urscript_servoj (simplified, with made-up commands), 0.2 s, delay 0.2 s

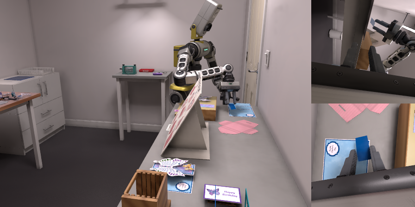R joints 20 60 -22 114 -150 100 85, 427 -439 72, 28 -48 -83, -85 -52 1, 30. L joints 15 14 -65 88 -38 14 -33, 334 -167 -1, 29 -96 0, 0 0 100, 26. Torso joints 404. Base. Camera 757 -1913 488, -48 83 -28, 87 49 -2
right: servoj([0.3415, 1.0558, -0.3909, 1.9974, -2.6213, 1.7514, 1.4775])
right: rq_move(186)
left: servoj([0.2582, 0.2472, -1.1308, 1.5420, -0.6675, 0.2485, -0.5794])
left: rq_move(194)
set_torso([0.404])
set_base([0.000, 0.000, 0.0000])

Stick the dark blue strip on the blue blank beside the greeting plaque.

right: servoj([0.4991, 0.9506, -0.6232, 1.8821, -2.7351, 1.8516, 1.7302])
right: rq_move(193)
left: servoj([0.2549, 0.2450, -1.1274, 1.5369, -0.6679, 0.2543, -0.5833])
set_torso([0.405])
set_base([0.000, 0.000, -0.0001])
